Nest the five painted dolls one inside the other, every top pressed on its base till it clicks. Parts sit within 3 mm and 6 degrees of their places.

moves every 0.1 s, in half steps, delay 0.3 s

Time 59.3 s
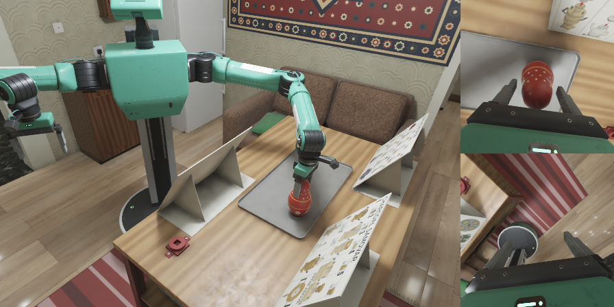C533 R355635448499600500404499471110e276594494 L572685468500600500438500421084e569618560

L499428502
L493412508
L485408518
L477414530
L468428542
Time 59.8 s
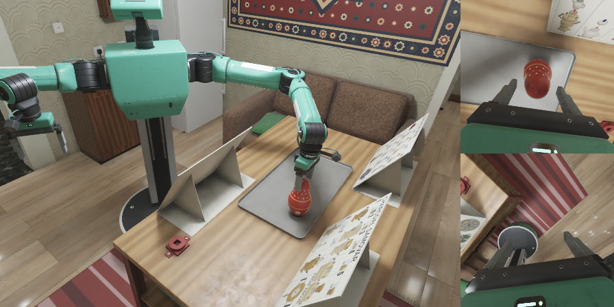C533 R355635448499600500404499471110e276594494 L572676468500600500438500421084e569615561

L464444547
L466462543
L473476535
L481486525e503490516
L488494515e501490509
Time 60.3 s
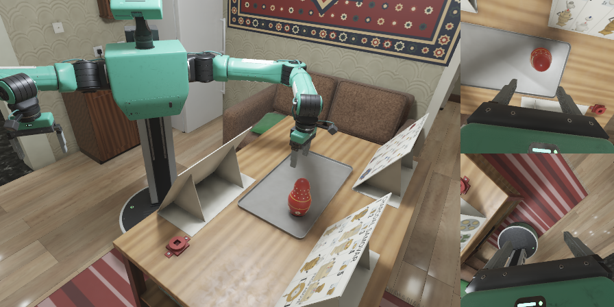C533 R355635449499600500404499471110e276594494 L566655476501600499438500421084e572608569

hold
L499502504
hold
hold
hold
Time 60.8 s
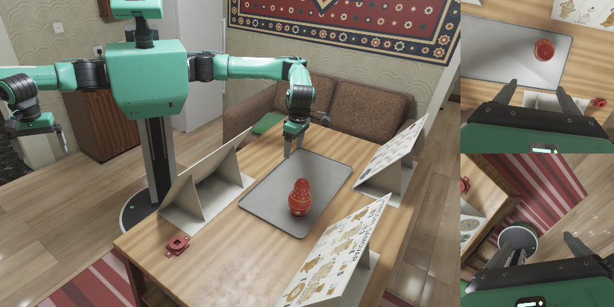C533 R355635449499600500404499471110e276594494 L562651482500600499438500421084e572607574

hold
hold
hold
hold
hold
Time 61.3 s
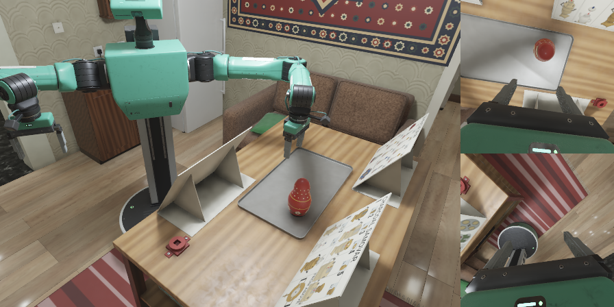C533 R355635449499600500404499471110e276594494 L562651482500600500438500421084e572607574

hold
hold
hold
hold
hold
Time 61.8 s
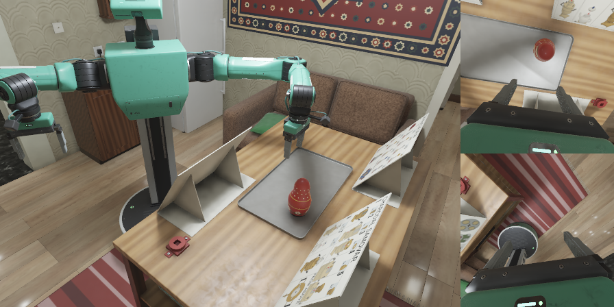C533 R355635448499600500404499471110e276594494 L562651482500600500438500421084e572607574

done
